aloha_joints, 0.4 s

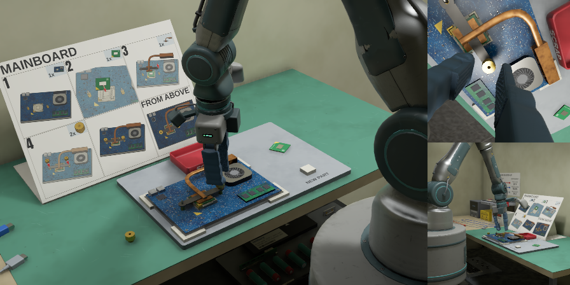R joints -30 28 127 -21 21 167, 431 193 80, 14 -7 -99, 87 -46 15, 30. Torso joints 205. Camera -555 439 710, 85 -20 -49, -26 -96 -5
[-0.519, 0.492, 2.216, -0.363, 0.364, 2.913, 0.34, 0.205]

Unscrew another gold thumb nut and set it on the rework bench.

[-0.517, 0.526, 2.217, -0.397, 0.332, 2.938, 0.31, 0.205]
